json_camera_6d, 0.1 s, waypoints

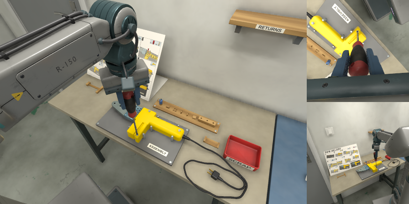R -67 1 473, 3 67 75, -93 29 -22, 32. Camera 567, -3 -67 -74
{"arm": {"position": [-0.067, 0.001, 0.473], "rotation": [0.357, 0.690, -0.630, -0.934, 0.286, -0.217], "gripper": 0.032}}

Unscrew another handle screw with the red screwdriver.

{"arm": {"position": [-0.068, 0.005, 0.473], "rotation": [0.902, 0.299, -0.310, -0.430, 0.674, -0.601], "gripper": 0.023}}
